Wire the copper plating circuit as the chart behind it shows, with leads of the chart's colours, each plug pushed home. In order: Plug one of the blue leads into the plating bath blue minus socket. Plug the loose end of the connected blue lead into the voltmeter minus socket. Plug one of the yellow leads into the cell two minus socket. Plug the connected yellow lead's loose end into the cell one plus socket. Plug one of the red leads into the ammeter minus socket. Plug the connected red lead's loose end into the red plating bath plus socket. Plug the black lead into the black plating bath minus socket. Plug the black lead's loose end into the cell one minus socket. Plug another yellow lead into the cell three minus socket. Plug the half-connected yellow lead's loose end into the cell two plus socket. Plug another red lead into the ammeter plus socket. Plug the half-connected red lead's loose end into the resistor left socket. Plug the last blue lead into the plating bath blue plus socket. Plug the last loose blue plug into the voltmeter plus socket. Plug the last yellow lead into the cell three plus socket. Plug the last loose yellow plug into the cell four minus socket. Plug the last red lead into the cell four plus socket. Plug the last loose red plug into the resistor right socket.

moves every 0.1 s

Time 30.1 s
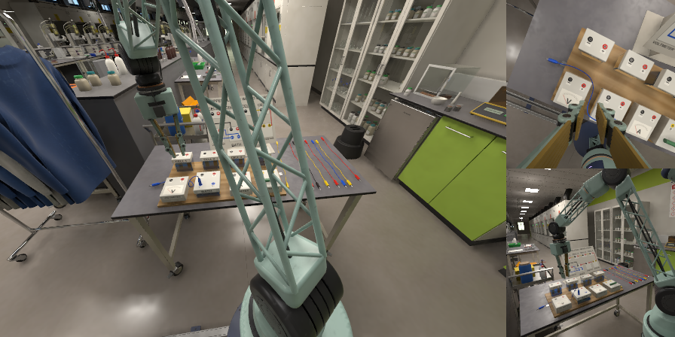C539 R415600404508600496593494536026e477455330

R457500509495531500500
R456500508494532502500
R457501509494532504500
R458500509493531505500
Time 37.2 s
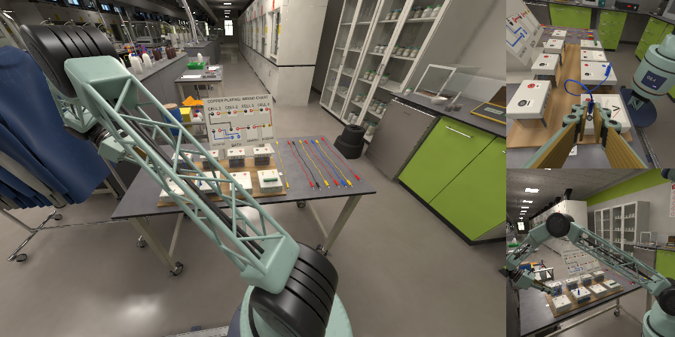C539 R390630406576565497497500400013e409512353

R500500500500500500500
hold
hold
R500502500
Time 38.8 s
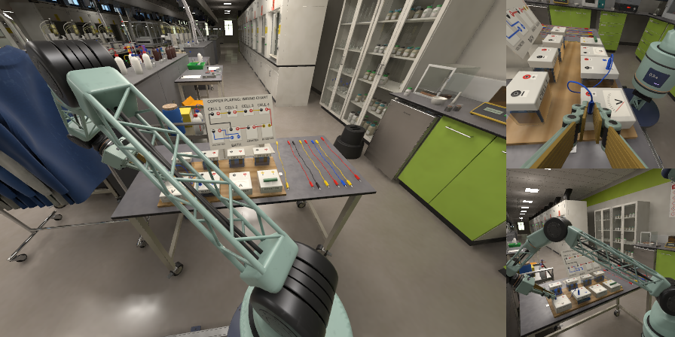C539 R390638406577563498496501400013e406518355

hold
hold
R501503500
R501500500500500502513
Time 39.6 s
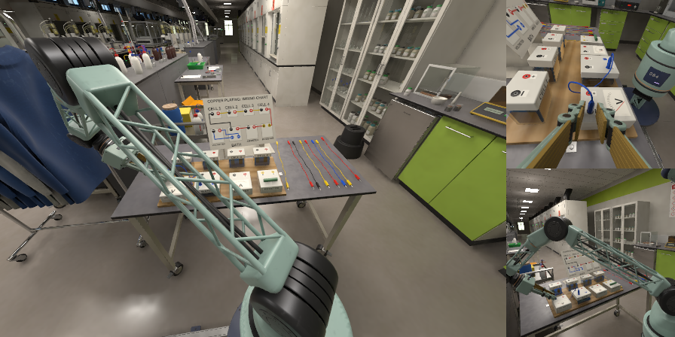C539 R390638406577564498496501400026e407517354

R497497500
R493493500
R489485500500498502500
R485477501500497503500
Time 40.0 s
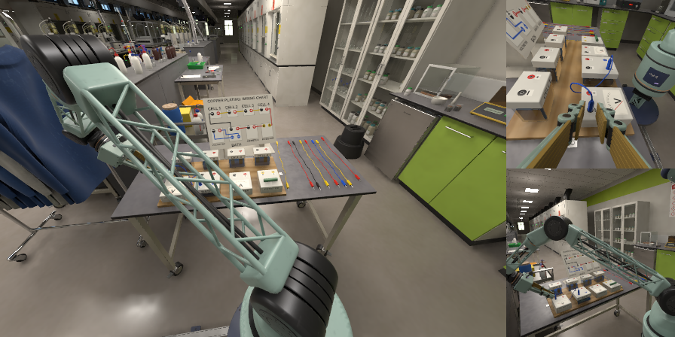C539 R387633406575566499498501400026e407516353

R484463501501494506500
R485455501500490509500
R492448500500488512500
R498450501499487513495
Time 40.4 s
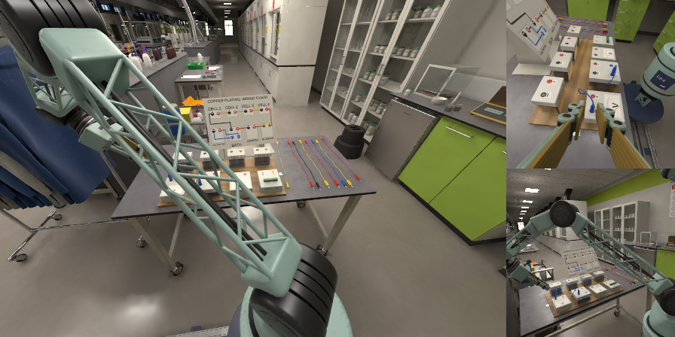C539 R382614406565575509512501401026e414500345

R508459501498486513500
R518472501497486513500
R530485502497487512500
R542495502496487512500
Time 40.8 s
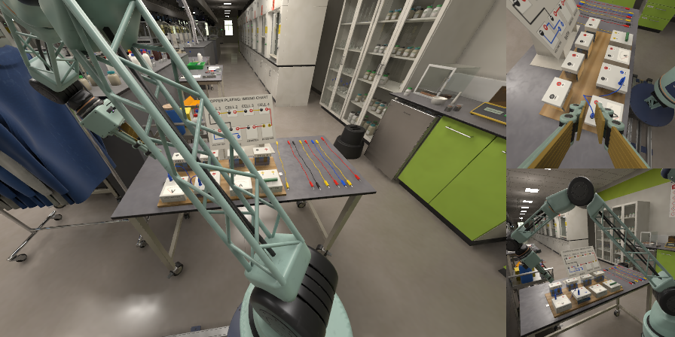C539 R391604407548586518532502405021e434478335

R551503502495487513500
R558509503494486514500
R562510503493485514500
R562510502492485513500
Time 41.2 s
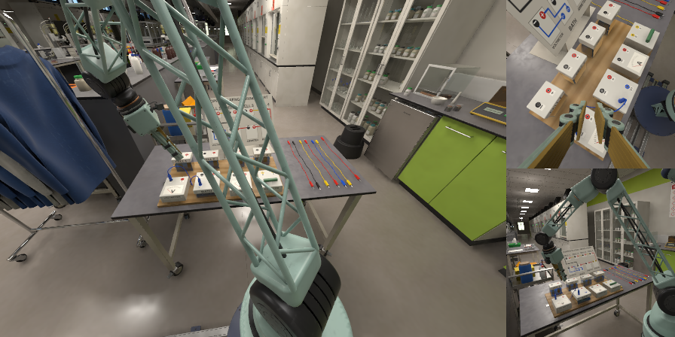C539 R416608408526595518552502415021e462461330

R559510502491486512500
R555509502491487510500
R552508503492487509500
R550509502492488508500
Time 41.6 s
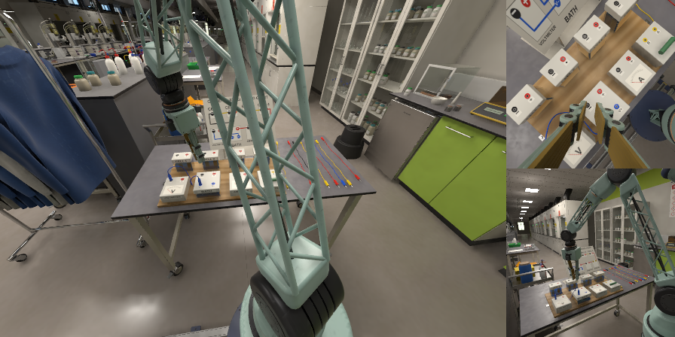C539 R439612410508599510568502427021e484452328

R549509502492488507500
R547509502492488506500
R548508501491488506500
R549509502490488505500
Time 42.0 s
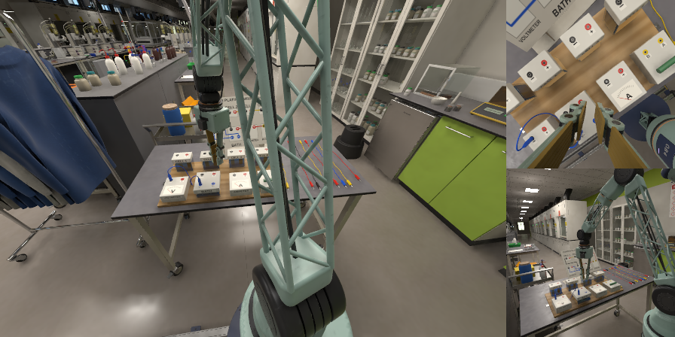C539 R460616411495600498580502440021e497451332

R550510502490488505500
R551510502490487504500
R553510501489486504500
R556511502488486503500
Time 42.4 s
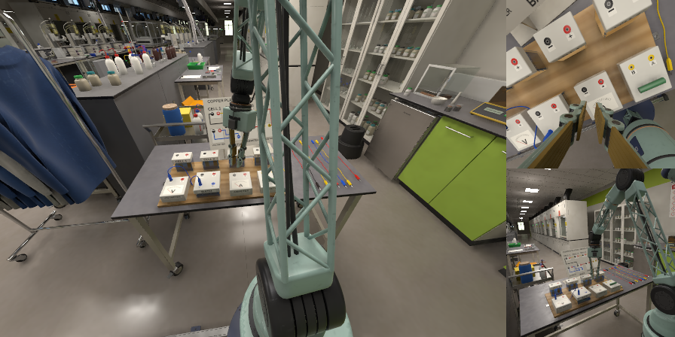C539 R482620411488598482590503456021e508454343

R561512503487485503500
R565513502486483503500
R566513502485483502500
R566512502484483500500
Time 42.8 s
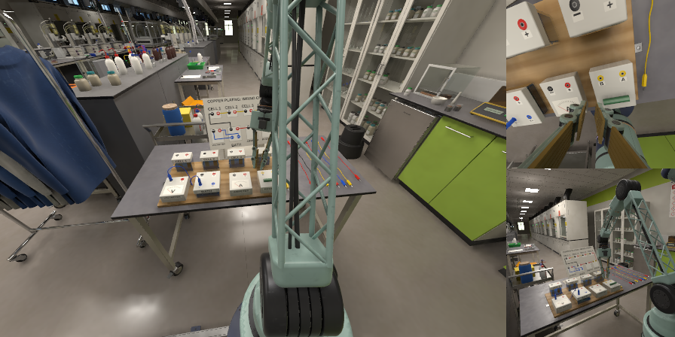C539 R510625413487591460597504477021e520462361

R567513503484482499500
R564514503485482498500
R561515502485483497500
R553518502487485497500
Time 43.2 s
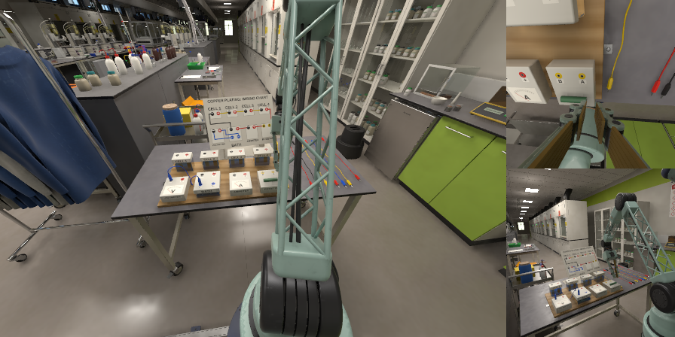C539 R536630414497580441600503499021e530476380

R540523502490488496500
R526527501494492496500
R512528502497495496500
R504524501
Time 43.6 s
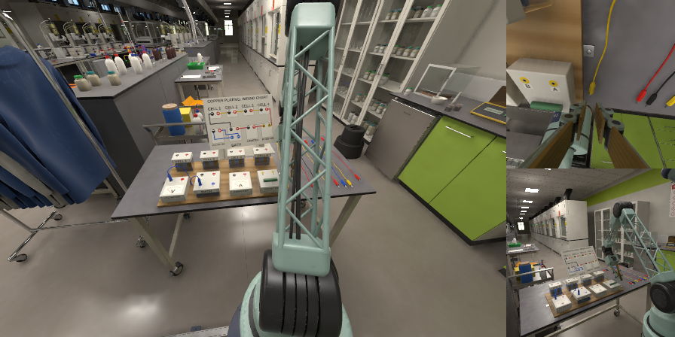C539 R546641414504575434600502507021e535488393

R500517501
R500509500
hold
R499501500
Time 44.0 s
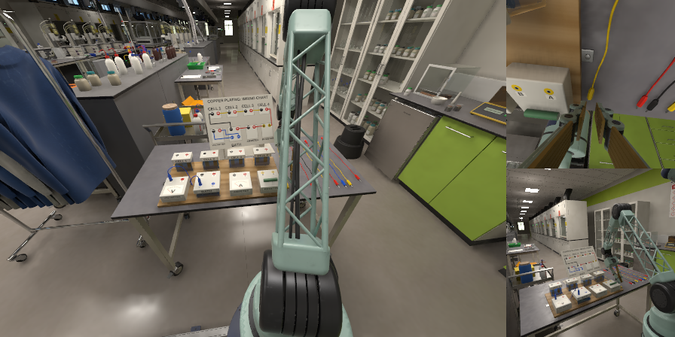C539 R546645414506575434600500509021e534490395

hold
hold
R500501501
R500504501501500500500
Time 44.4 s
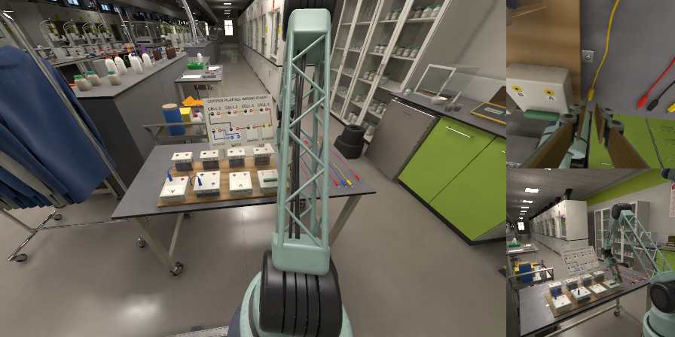C539 R546645414506575434600500509021e533490395

R500506500
R500506500501499500500
R499505500
R499505500501500500500
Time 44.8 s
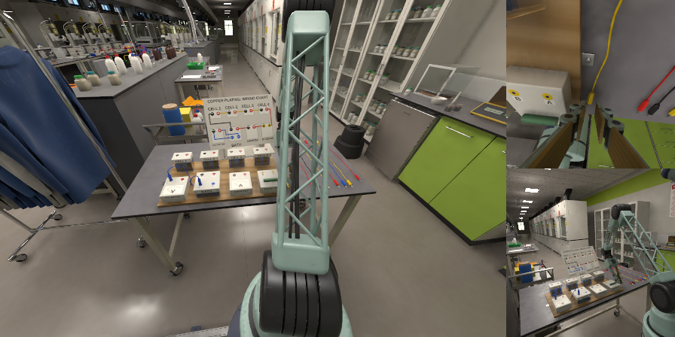C539 R545648414506576435600500509021e533491396

R500506500
R500506500
R500506500
R500505500
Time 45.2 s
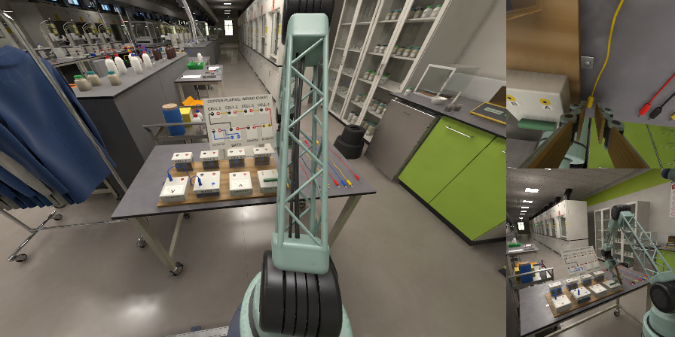C539 R545650414506576436600500509021e533492397

R500506500
R500506500501500500500
R500506500
R500504500
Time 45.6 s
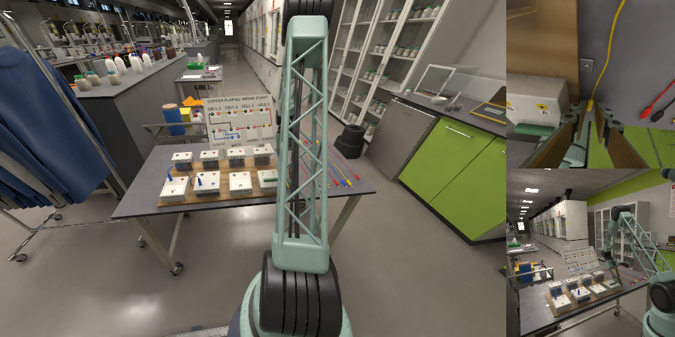C539 R545653414506577436600500509021e534493398

R500503500
hold
R500500500500500501479
hold
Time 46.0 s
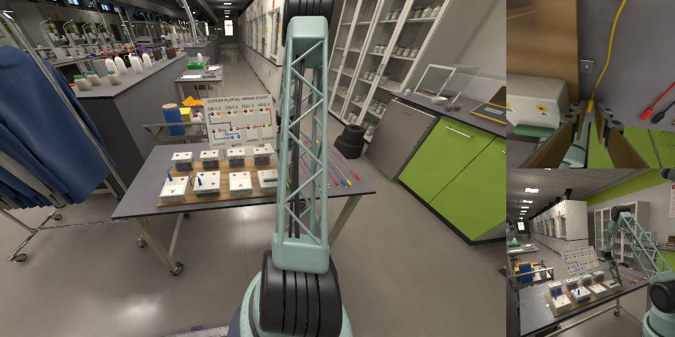C539 R545653414506577436600500509019e534493398

R500500500500500500500
hold
hold
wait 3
R500495500
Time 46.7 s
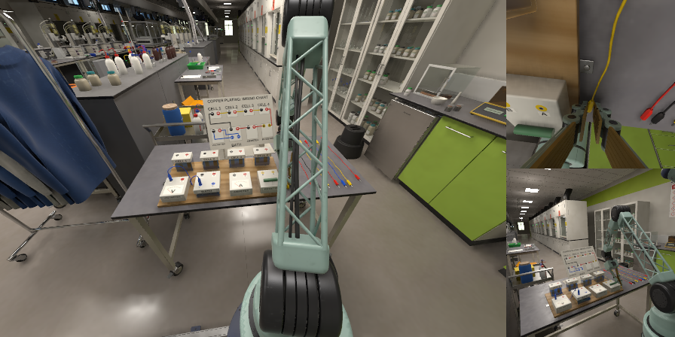C539 R545653414506577436600500509013e534493398

R500489500
R501478500
R503467499
R506455497501499500500
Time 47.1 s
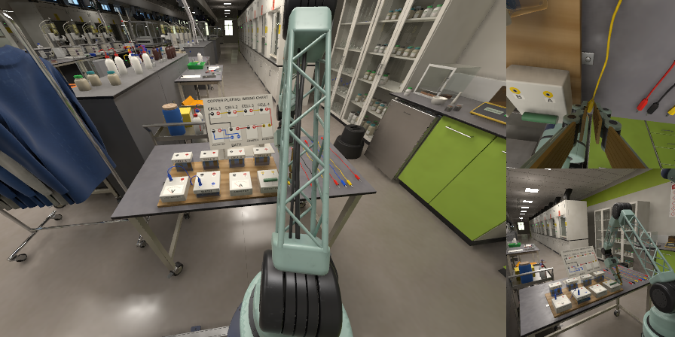C539 R546644414506577437600500509013e534488393

R509448495
R512442493501499500500
R515439492500499500500
R516437491500499500500
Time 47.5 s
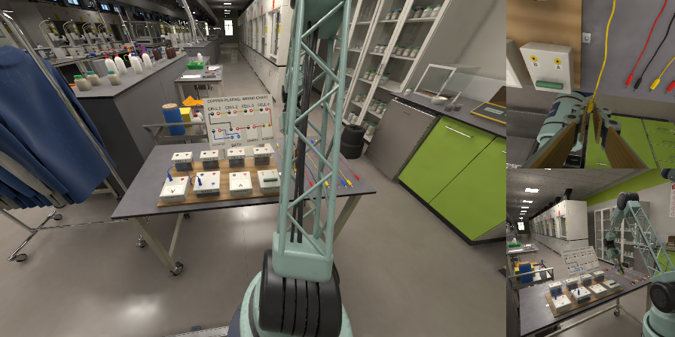C539 R551621412506580440599500511013e534473376

R516438492500498500500
R516438492500498500500
R516438493500498499500
R515440495500499499500
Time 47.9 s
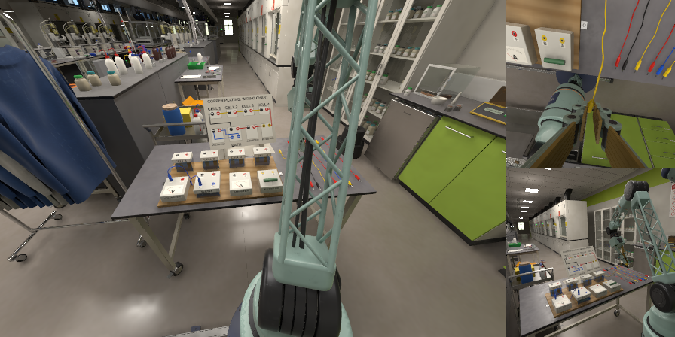C539 R557594408507582444599500513013e535461358

R512444500502499500500
R508453513504499500500
R503462526507499501500
R496475542511499501500
